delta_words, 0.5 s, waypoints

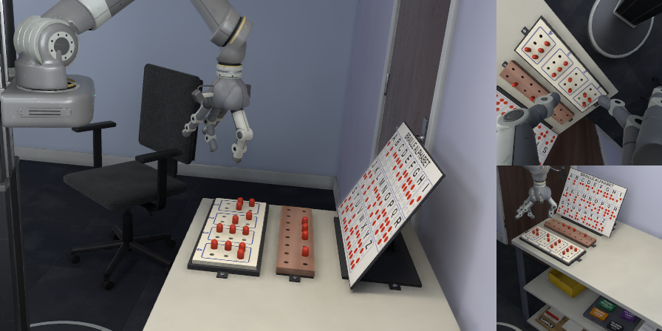R -29 393 1272, 0 100 0, -64 0 77, 69, tips 0 -47 176, 30 124 157, 0 45 178, -30 121 160. Camera 1426, 2 32 95, 100 -7 0

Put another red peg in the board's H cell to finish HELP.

R left 4 up 2 near 8 tipaway 0 open 1t500500500i500500500m500500500r500501499
